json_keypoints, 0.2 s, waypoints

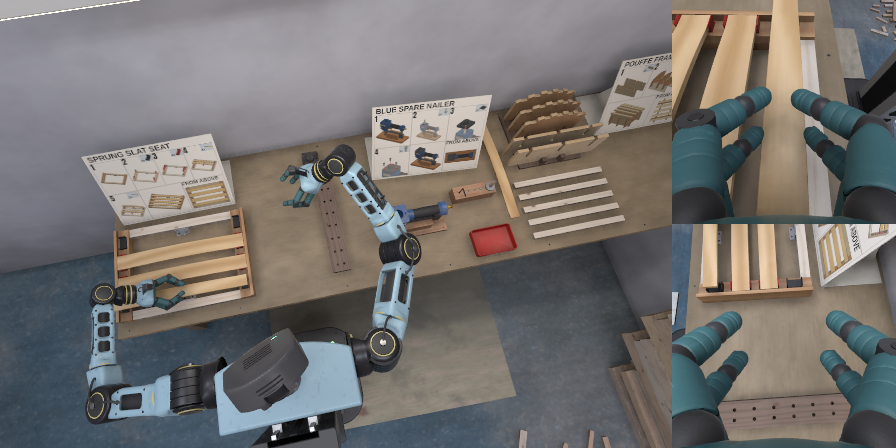R 567 -77 314, 4 68 -73, 100 -5 1, 63, tips 19 -40 131, 19 40 131, -19 40 131, -19 -40 131. L 382 345 99, 1 -83 -56, -100 -1 0, 14, tips 19 13 127, 19 -17 131, -19 -24 130, -19 24 130. Base. Camera 82 -114 1400, 31 -7 -95, -20 -98 1
{"right": {"points": [562.3, -158.7, 401.5, 525.5, -74.3, 313.9, 608.9, -78.8, 314.4], "thumb": [18.6, -39.6, 130.6], "index": [18.6, 40.0, 130.8], "middle": [-18.6, 39.8, 130.8], "ring": [-18.6, -39.8, 130.8]}, "left": {"points": [380.8, 444.5, 166.3, 365.2, 345.0, 98.8, 399.1, 345.5, 98.8], "thumb": [18.6, 12.7, 127.1], "index": [18.6, -17.4, 130.7], "middle": [-18.6, -24.1, 130.5], "ring": [-18.6, 24.2, 130.4]}, "base": [0.0, 0.0, 0.000]}

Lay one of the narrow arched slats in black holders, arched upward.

{"right": {"points": [562.0, -157.4, 401.4, 526.0, -73.0, 313.3, 609.8, -78.8, 313.7], "thumb": [18.7, -40.7, 130.6], "index": [18.6, 41.3, 130.8], "middle": [-18.6, 40.7, 130.9], "ring": [-18.6, -40.1, 130.8]}, "left": {"points": [379.4, 444.4, 158.3, 365.2, 344.8, 90.8, 399.1, 345.7, 90.8], "thumb": [18.5, 12.8, 127.1], "index": [18.6, -17.8, 130.8], "middle": [-18.6, -3.1, 123.5], "ring": [-18.6, 2.6, 122.9]}, "base": [-0.1, -1.0, 0.000]}
